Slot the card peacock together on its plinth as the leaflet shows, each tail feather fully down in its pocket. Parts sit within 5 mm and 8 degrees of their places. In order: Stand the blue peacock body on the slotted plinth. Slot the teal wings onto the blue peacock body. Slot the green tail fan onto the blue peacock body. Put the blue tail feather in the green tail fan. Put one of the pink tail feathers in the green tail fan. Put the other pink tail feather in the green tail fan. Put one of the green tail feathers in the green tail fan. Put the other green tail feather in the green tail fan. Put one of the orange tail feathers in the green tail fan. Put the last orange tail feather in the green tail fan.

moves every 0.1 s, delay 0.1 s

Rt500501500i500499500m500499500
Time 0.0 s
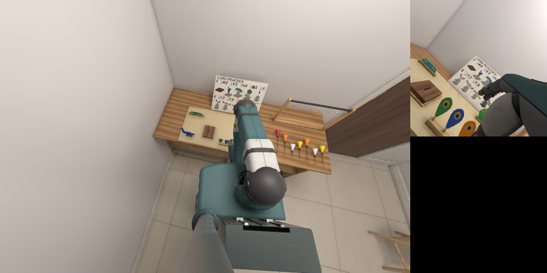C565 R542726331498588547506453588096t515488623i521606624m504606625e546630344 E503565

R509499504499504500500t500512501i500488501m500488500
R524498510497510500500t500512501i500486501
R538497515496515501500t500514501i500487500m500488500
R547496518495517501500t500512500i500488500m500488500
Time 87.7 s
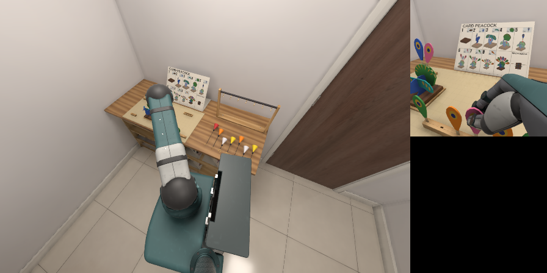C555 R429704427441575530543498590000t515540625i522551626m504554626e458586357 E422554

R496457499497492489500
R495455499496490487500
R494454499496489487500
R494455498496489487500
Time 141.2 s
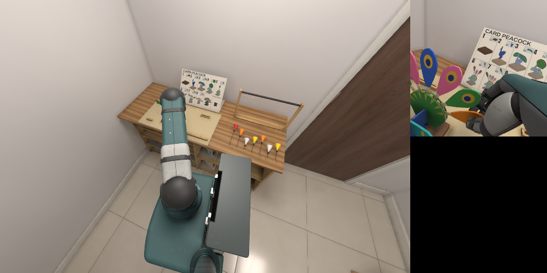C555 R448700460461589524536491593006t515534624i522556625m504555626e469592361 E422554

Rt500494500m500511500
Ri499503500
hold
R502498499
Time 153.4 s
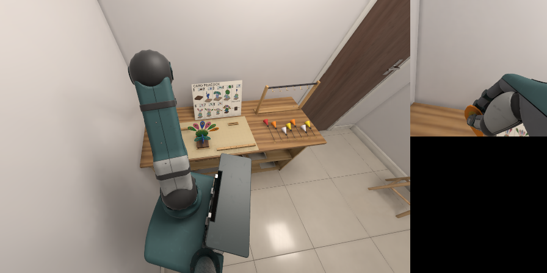C555 R440654425461588527524482595000t516540624i521553625m504552626e469546329 E422554

hold
hold
hold
R506511494499497495500 B500500500
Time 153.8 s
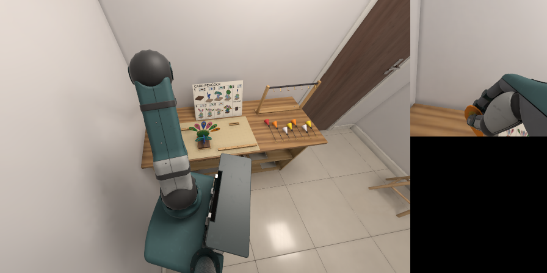C555 R440654425461588527524482595000t516540624i521553625m504552626e469546329 E422554

R511524487497495490500
R514532483496493488500
R517536481496491486500
R518537480496490486500
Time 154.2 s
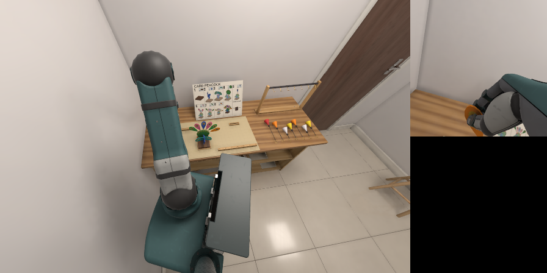C555 R444662420469593521515483597000t516540624i521553625m504552626e469547332 E422554

R518538479495490486500
R518538480495490486500
R518538480495490487500
R518539479494489487500
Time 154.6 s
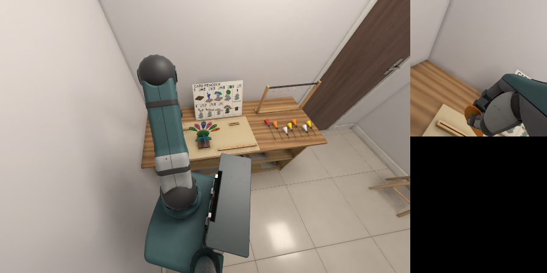C555 R452678412487598512498488599000t516540624i521553625m504552626e470552337 E422554

R519537480494490487500
R523529487496493490500
R524520494499497493500
R516510498t501511496m500495497
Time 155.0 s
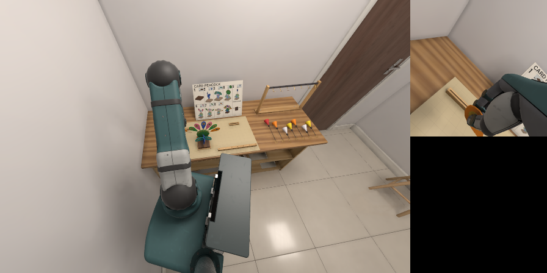C555 R460694403503600503483497598000t516540624i521553625m504552626e472559344 E422554

R506503499
hold
hold
R503499500504498498500
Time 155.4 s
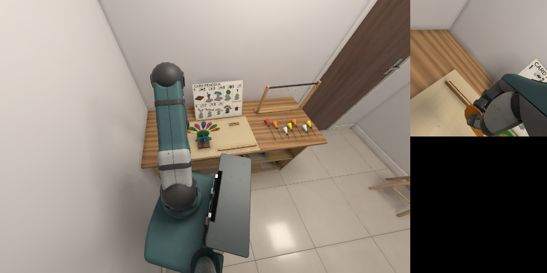C555 R465696403506600503482498598000t516540624i521553625m504552626e473561345 E422554

R505499500508497497500
R506501499507498498500
R506503501503500499500
R507504501
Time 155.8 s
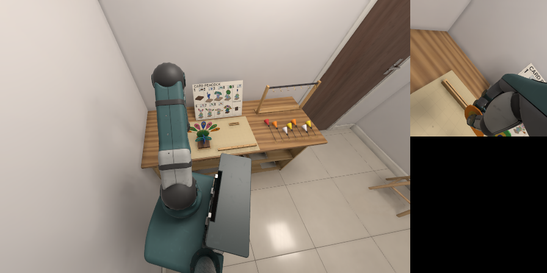C555 R466696403508599511479490597000t516540624i521553625m504552626e474561346 E422554

R507504502500501499500
R505502501
hold
hold
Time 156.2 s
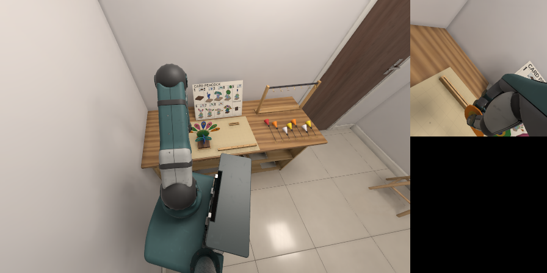C555 R469698404509599512480490597000t516540624i521553625m504552626e475563347 E422554

R500500500
R501501500
R504502501
R507504501501500499500
R508505501501501499500
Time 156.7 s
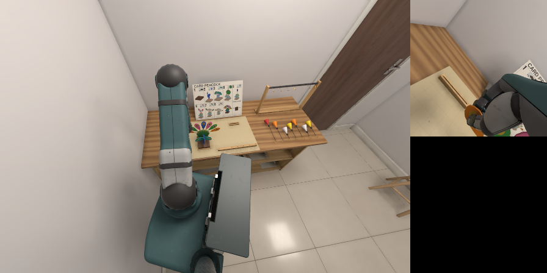C555 R470698404510599512480490598000t516540624i521553625m504552626e476563348 E422554

R508506501
R505503501
R502501500500500499500
hold
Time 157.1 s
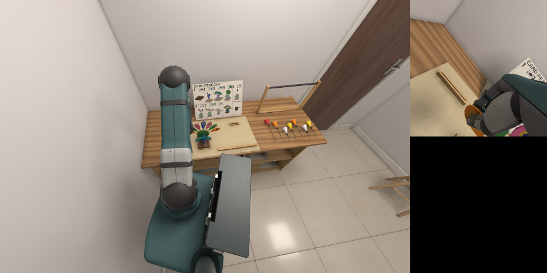C555 R473700404511599512481490598000t516540624i521553625m504552625e477565349 E422554

hold
hold
R498502499500498498500
R497504498499496497500
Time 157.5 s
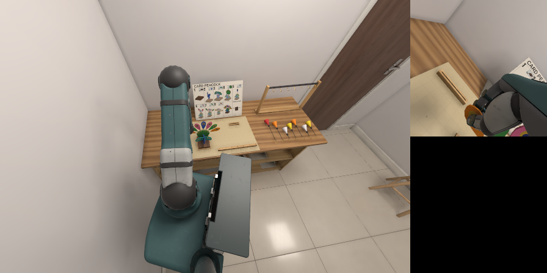C555 R473700404511599512480490598000t516540624i521553625m504552625e477565349 E422554

R497503499499497497500
R499501499500498499500
hold
R500501500500500500500
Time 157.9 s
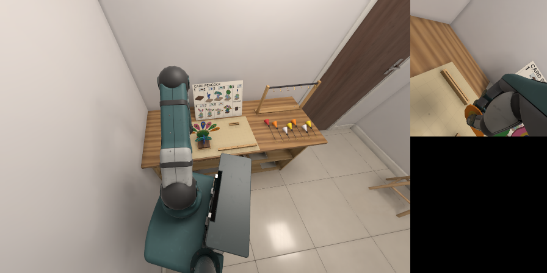C555 R472701403514598512476491597000t516540624i521553625m504552625e476565349 E422554

hold
R499501500
R498501499500499500500
R498501499
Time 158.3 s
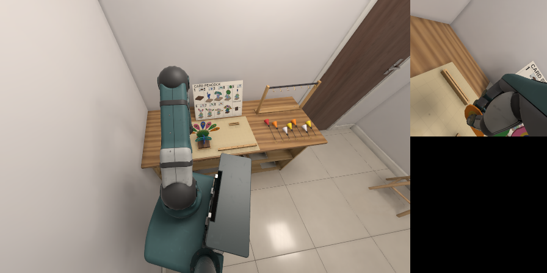C555 R472701404514598512476491597000t516540624i521553625m504552625e476565349 E422554

hold
hold
hold
R500500500499500500500
R500499500
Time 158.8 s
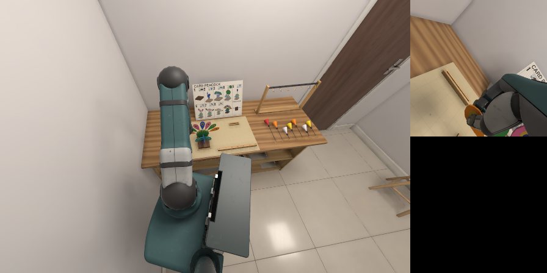C555 R471701403514598512475491597000t516540624i521553625m504552625e476566349 E422554

hold
hold
R500500500t499512496m501496499
hold
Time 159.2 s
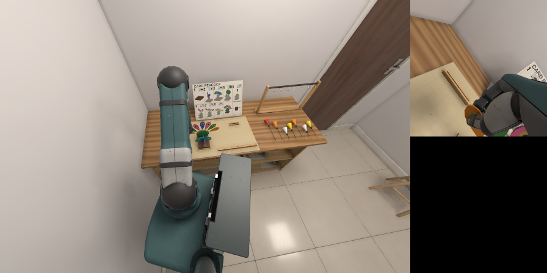C555 R471701403514598512475492597000t516540624i521553625m504552625e476565349 E422554

hold
hold
R501500501501501501500
R501499501
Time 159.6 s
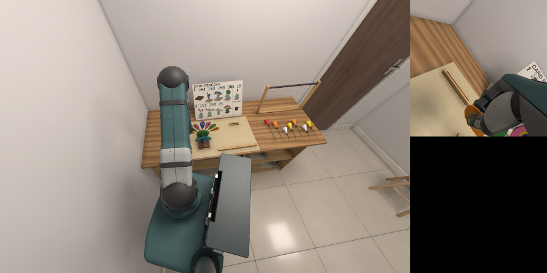C555 R471701404514598512476492597000t516540624i521553625m504552626e476565349 E422554

hold
R500500500
hold
Rm500495497
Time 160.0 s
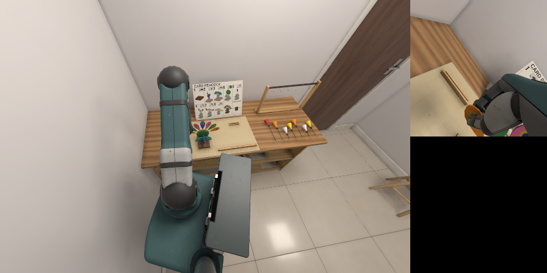C555 R472701404513598512476491597000t516540624i521553625m504552626e476565349 E422554

Rt500509497i499494498m500496498
Rt500503499i500498499m500499499
Rt500499500i500501500m500501500
Rt500497500i500503500m500503500
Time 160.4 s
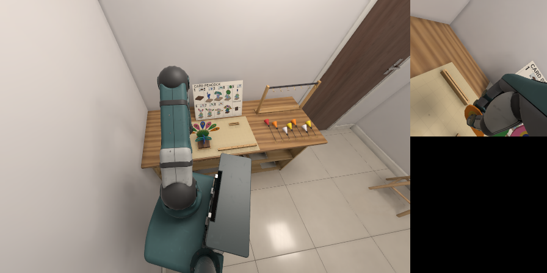C555 R472701404513598512476491597000t516539624i521554625m504552626e476565349 E422554

Rt500495500i500505500m500505500
Rt499484500i500515500m501514499
Rt499488500i500512500m500514499
Rt500493500m500510500
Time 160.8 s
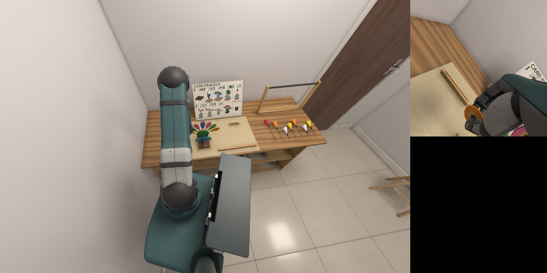C555 R472701404513598512476491597018t515529624i521564625m505562625e476565349 E422554

hold
hold
R499498499
R492488498500498500500
R485477496500497500500
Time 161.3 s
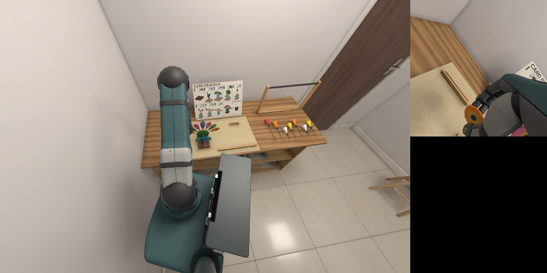C555 R471701404513598512476491597028t515526624i521568625m504568626e476565349 E422554

R486465495500497500500
R491459493500498500500
R497461483
R502467472
